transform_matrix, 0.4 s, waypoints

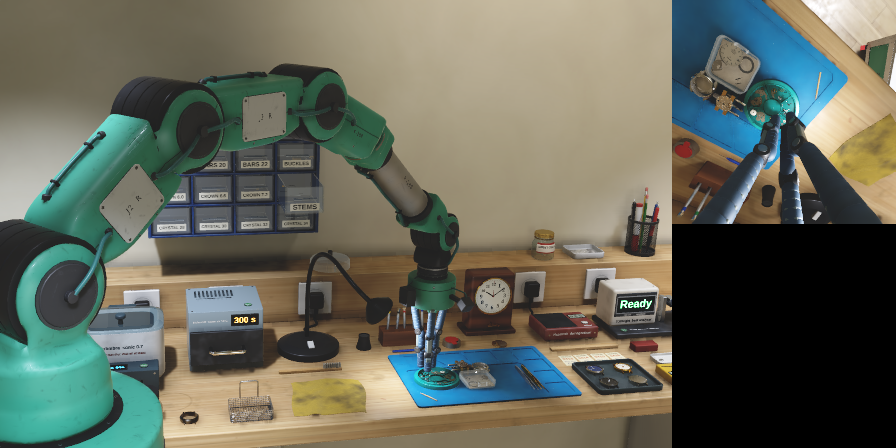R 935 -93 45, 0 0 -100, -84 -55 0, 12. Camera -618 -860 846, 81 52 -28, 55 -83 2
matrix: 0.548 -0.836 0.001 0.935 -0.836 -0.548 -0.001 -0.093 0.001 0.000 -1.000 0.045; gripper: 0.012

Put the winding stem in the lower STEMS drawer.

matrix: 0.488 -0.873 0.001 0.934 -0.873 -0.488 -0.001 -0.098 0.002 0.000 -1.000 0.016
